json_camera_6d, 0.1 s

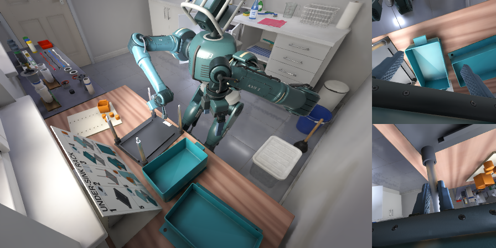R -192 -105 1007, -46 11 88, -77 45 -45, 16. L 99 -11 654, 0 70 72, 25 69 -68, 110. Base. Camera 742, 0 -70 -71
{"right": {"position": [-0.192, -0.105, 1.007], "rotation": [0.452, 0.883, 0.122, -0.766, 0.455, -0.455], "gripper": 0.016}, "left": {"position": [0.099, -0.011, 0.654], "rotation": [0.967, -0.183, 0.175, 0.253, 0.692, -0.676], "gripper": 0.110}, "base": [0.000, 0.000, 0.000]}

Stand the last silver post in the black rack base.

{"right": {"position": [-0.193, -0.095, 1.019], "rotation": [0.457, 0.882, 0.117, -0.765, 0.457, -0.455], "gripper": 0.000}, "left": {"position": [0.098, -0.011, 0.654], "rotation": [0.967, -0.184, 0.174, 0.253, 0.692, -0.676], "gripper": 0.110}, "base": [0.000, 0.000, 0.000]}
